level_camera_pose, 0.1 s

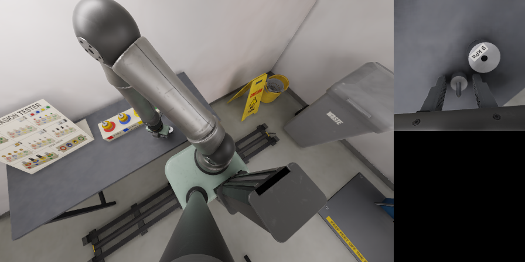R -203 735 266, 0 100 0, 97 0 -23, 40. Base. Camera 755, 0 93 37, 100 0 0
R449684317500600500597500477040 B500500500

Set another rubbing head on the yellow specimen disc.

R449684317500600500597500477019
